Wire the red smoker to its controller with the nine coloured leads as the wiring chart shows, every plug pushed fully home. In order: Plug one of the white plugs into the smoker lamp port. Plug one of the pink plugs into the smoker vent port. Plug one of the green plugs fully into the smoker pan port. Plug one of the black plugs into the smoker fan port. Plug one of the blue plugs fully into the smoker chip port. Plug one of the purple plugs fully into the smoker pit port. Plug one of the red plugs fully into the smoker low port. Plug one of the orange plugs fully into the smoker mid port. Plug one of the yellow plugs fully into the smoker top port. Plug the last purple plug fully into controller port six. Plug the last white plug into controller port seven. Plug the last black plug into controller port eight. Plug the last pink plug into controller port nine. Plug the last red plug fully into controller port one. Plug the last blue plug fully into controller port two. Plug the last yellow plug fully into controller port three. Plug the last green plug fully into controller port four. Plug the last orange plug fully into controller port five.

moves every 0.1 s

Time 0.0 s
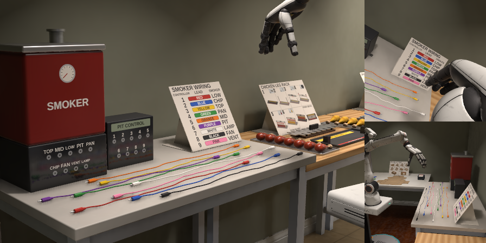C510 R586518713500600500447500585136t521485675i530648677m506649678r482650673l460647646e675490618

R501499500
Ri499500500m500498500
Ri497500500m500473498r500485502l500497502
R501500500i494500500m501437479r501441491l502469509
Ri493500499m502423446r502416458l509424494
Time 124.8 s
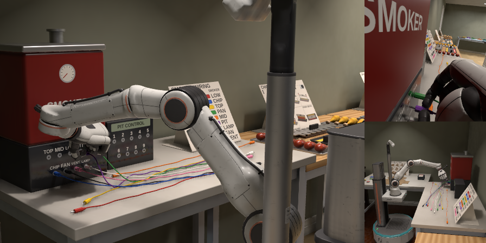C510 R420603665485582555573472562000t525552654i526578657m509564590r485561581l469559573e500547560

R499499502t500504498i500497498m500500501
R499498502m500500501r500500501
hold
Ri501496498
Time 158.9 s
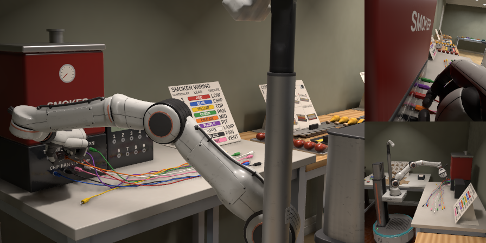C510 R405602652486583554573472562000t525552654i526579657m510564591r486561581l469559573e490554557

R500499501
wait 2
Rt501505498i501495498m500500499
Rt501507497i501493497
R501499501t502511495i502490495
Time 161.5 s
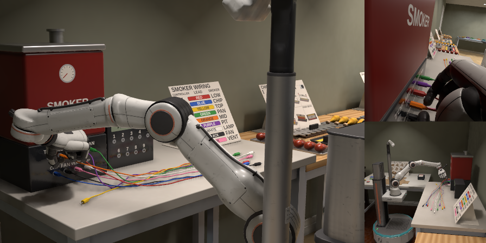C510 R406604650486583554573472563003t525549655i525585657m509563598r486558586l469556578e491553556

Rt500505500i501495500
Ri501495500m500500506
Rt500504500i500494500r500500502l501500502
Rt500503500i500500499
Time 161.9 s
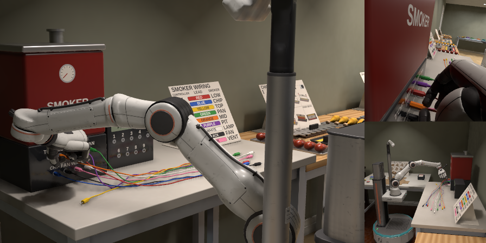C510 R406604650486583554573472563000t524554655i526579658m509562605r486557594l470555585e491553556

Rt500502499i500496498l501500500
Rt501509495i502490494m500500496r500501497l500501497
Rt502515491i503483490r500500496l501500496
Rt502513493i503485492m500500495r500500496l501501496
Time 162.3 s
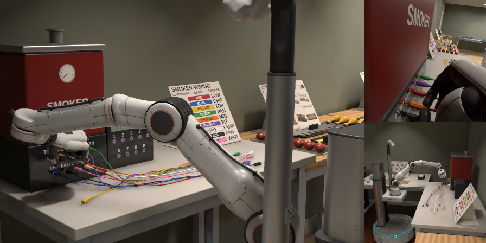C510 R406604650486583554573472563000t525555654i526577656m509562602r486557591l470556582e491553556

Rt501509495i502490495m500500495r500500496l501501496
Rr500500496
Rm500500496r500501496l500501497
Rt501510495m500500496r500501496l500501497
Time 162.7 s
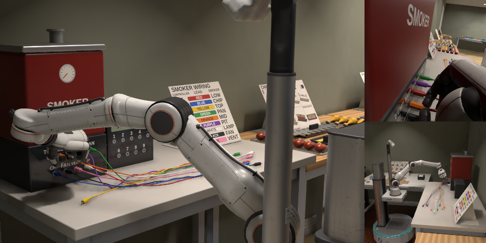C510 R406604650486583554573472563000t524555654i526577656m509562596r486558586l470557577e491553556

hold
R501498501m500500496r500501496l500501497
R501498503m500500496r500501496l500501497
R500499504t502511495i502489495m500501496l500501497
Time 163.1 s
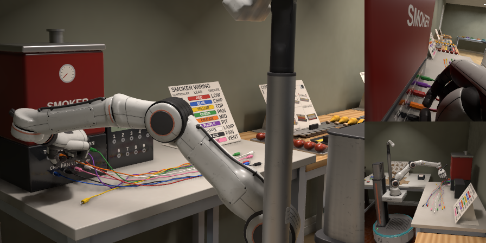C510 R406604651486583554573472562000t523555654i526577656m509562591r486559581l469559573e491553557

R498499504t503513493i503487493r499502498
R497499504t503516492i503485492m500502498
R497499504t504518490i503483490m500501499r499502499
R497500505t503520489i502480488
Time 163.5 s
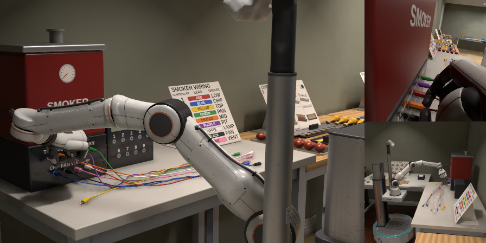C510 R406604652486583554573472562000t523556654i527577656m509564589r486561580l469559572e490554557

R498500504t504522487i504479487
R498499504
hold
Rt505521488
hold
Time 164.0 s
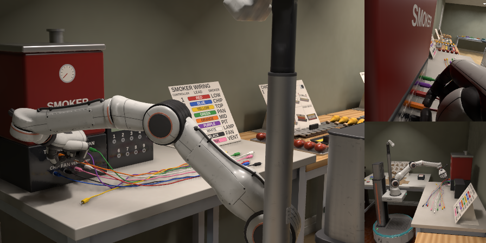C510 R405604652485583554573472562000t522556654i526577655m509564589r486561580l469559572e490555558

hold
R499499502t505519489i504481489m500500501r500500501l500500501
R501499500t503508495i501492495m500501505r500497504l502497503
Rt502495500i499505500m500500510r500499507l501498506
R501498500t501490501i498510501m500498510r500498508l501498507
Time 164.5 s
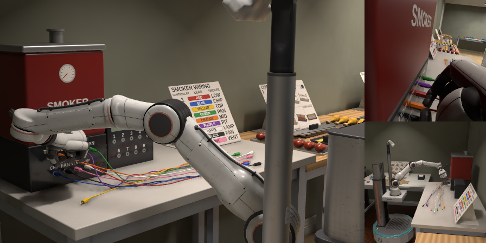C510 R405604652485583554573472562000t523555653i526578655m509564594r486559584l470557576e490555557

R502495497t501489502i498510502m500499507l500499505
R505491494t501493501r500500503
R508484488t500498500i500502500m499500503r500500503l500500502
R512478482t500501500i500499500m499500503r500500503l501500502
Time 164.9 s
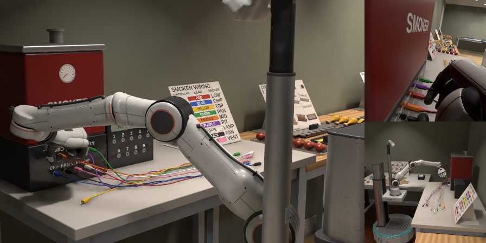C510 R407601649485583554573472563009t525545655i525588657m509563601r486558590l469556581e492552556

R521479474499497500500t500501500i500499500r500500503l501500502
R529485471498492500500m500500503r500499502l501500502
R526494477497485500500r500499502l500500502
R518503486495479499500m500499502
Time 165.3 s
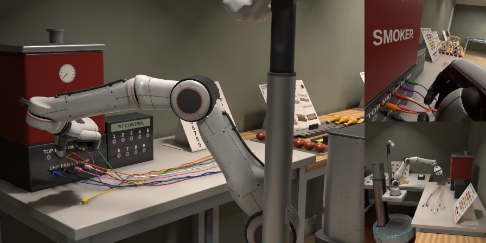C510 R416595638478584550564473572007t524546655i525588657m509562605r486557593l470556584e509537548

R515508492494476499500m500500501
R514507492494475500500
R514507491494475501500
R514507491495475500500
